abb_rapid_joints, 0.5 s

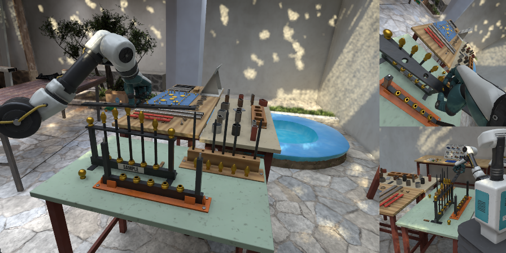R joints 72 12 65 31 -103 -38, 669 -280 351, 6 -7 -100, 76 66 1, 13, tips 18 27 108, 17 65 109, 6 45 62, -10 43 56, -22 42 51. Torso joints 317. Base. Camera 316 -955 585, 62 69 -38, 75 -66 4
MoveAbsJ [72.1,12.4,65.3,30.6,-102.9,-37.7], vmax, fine, tool0;
g_MoveTo 13.0;
Set_thumb [17.5,27.1,107.8];
Set_index [17.2,65.0,109.2];
Set_middle [6.3,45.3,62.4];
Set_ring [-9.9,43.1,56.0];
Set_little [-22.0,42.3,50.7];
Set_torso [316.7];
Set_base [0.0,0.0,0.0];

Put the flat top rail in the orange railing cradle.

MoveAbsJ [70.1,16.5,56.0,32.6,-93.5,-44.2], vmax, fine, tool0;
g_MoveTo 0.0;
Set_thumb [19.0,49.2,94.8];
Set_index [22.3,43.6,95.3];
Set_ring [-10.0,43.3,55.9];
Set_little [-21.6,42.3,50.6];
Set_base [0.0,-0.1,0.0];
